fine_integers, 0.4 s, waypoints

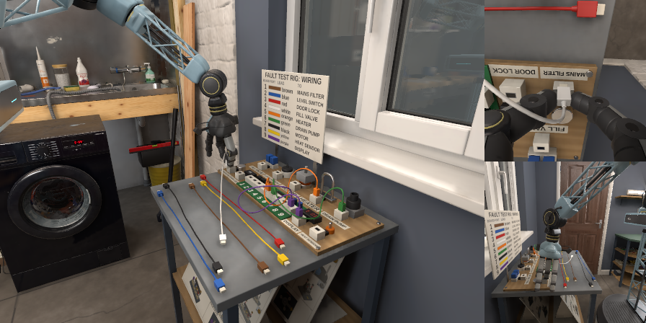R 740 231 64, 14 0 -99, -4 100 0, 12, tips 0 -20 175, 30 106 170, 0 15 178, -30 112 168. Base. Camera 354 -707 447, 40 84 -36, 90 -44 -2
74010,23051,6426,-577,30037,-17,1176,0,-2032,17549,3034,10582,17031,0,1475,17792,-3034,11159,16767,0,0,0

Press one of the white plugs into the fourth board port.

73980,23112,6416,-560,29975,-80,0,0,-1599,17411,3034,10552,17048,0,828,17638,-3034,11150,16774,-5,0,3
